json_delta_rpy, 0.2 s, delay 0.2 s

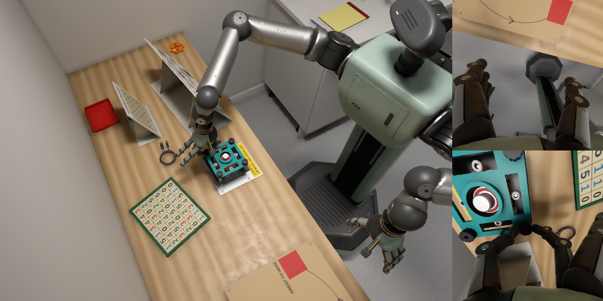R 583 -333 120, 5 -1 -100, 98 -21 5, 19, tips 0 -22 145, 23 104 128, 0 14 147, -23 104 128. L 440 281 278, 0 0 -100, 0 -100 0, 126, tips 0 76 145, 23 -74 147, 0 -74 147, -23 -74 147. Base. Camera 888 263 1222, -29 -43 -86, -80 61 -4

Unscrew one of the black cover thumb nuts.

{"right": {"position": {"x": -0.7, "y": 1.1, "z": -0.3}, "rotation": {"roll": -0.1, "pitch": -0.1, "yaw": 25.0}, "grip": 0.04, "thumb": {"thumb_x": 0.0, "thumb_y": 2.6, "thumb_z": -1.1}, "middle": {"middle_x": 0.0, "middle_y": -2.2, "middle_z": -1.4}}}
